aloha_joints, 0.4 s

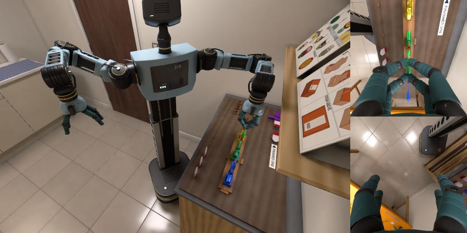R joints 64 135 -49 135 -62 92 98, 225 -430 1269, 0 0 -100, 0 100 0, 112, tips 19 -66 131, 19 66 131, -19 66 131, -19 -66 131. L joints 79 64 -71 115 -90 99 89, 433 258 1187, 1 -2 -100, 77 64 0, 0, tips 19 4 130, 19 -8 131, -19 -6 130, -19 3 130. Torso joints 884. Base. Camera 819 -240 1725, -71 26 -66, 37 93 -3
[1.381, 1.124, -1.240, 2.002, -1.579, 1.724, 1.561, 0.00, 0.019, 0.004, 0.130, 0.019, -0.008, 0.131, -0.019, -0.006, 0.130, -0.019, 0.003, 0.130, 1.112, 2.354, -0.851, 2.361, -1.077, 1.599, 1.702, 1.00, 0.019, -0.066, 0.131, 0.019, 0.066, 0.131, -0.019, 0.066, 0.131, -0.019, -0.066, 0.131, 0.884, 0.000, 0.000, 0.000]

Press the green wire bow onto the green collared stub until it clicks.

[1.363, 1.130, -1.248, 2.007, -1.595, 1.701, 1.558, 0.00, 0.019, -0.023, 0.111, 0.019, 0.033, 0.097, -0.019, 0.031, 0.099, -0.019, -0.034, 0.097, 1.112, 2.353, -0.851, 2.361, -1.077, 1.599, 1.702, 1.00, 0.019, -0.066, 0.131, 0.019, 0.066, 0.131, -0.019, 0.066, 0.131, -0.019, -0.066, 0.131, 0.884, 0.000, 0.000, 0.000]
